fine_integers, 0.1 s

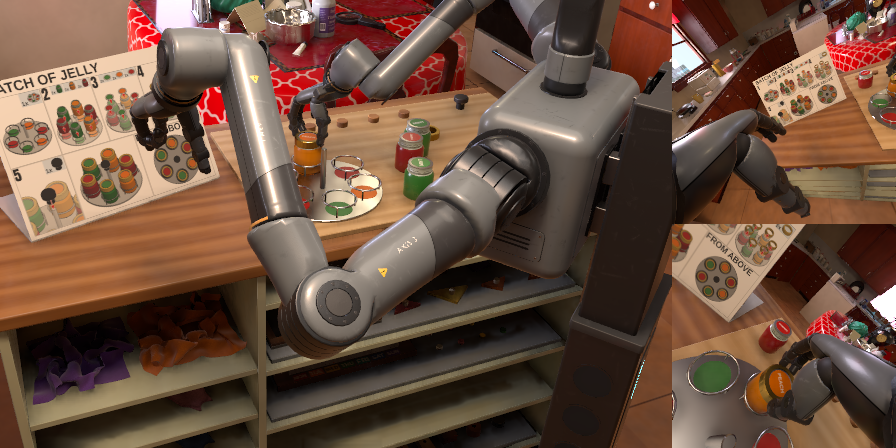R 605 -185 102, 0 -1 -100, 97 -26 0, 50, tips 17 16 124, 27 83 125, 6 81 125, -14 42 57. L 501 340 317, -3 -18 -98, -98 17 0, 95, tips 17 9 123, 29 -102 124, 6 -103 124, -13 -40 67. Base. Camera -217 1118 870, 42 -73 -54, -85 -52 4
60532,-18507,10205,24842,19105,-66,4975,1682,1603,12355,2686,8316,12483,560,8141,12490,-1350,4236,5690,50088,33979,31743,19263,-22957,1783,9467,1685,882,12294,2867,-10215,12444,560,-10256,12435,-1310,-4022,6667,0,0,0

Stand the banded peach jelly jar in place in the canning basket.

60544,-18509,10191,24846,19103,-72,3505,1783,3103,12155,2686,7516,12483,560,7441,12390,-1329,4159,5743,50063,33979,31747,19253,-22953,1766,9464,1705,858,12279,2859,-10238,12430,560,-10243,12438,-1323,-4026,6602,-3,1,-1
